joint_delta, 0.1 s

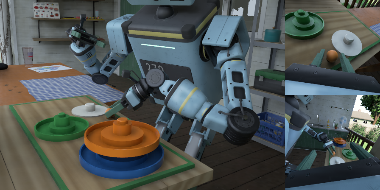R joints 14 43 53 143 -46 71 -54, 293 -265 264, 33 94 -7, 89 -28 37, 110. L joints 71 33 -62 134 -148 67 29, 426 -10 38, 46 -65 -60, -82 -57 0, 50. Torso joints 358. Camera 1124 703 381, -75 -61 -27, -64 77 4

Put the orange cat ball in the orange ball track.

L496497498493495495498500
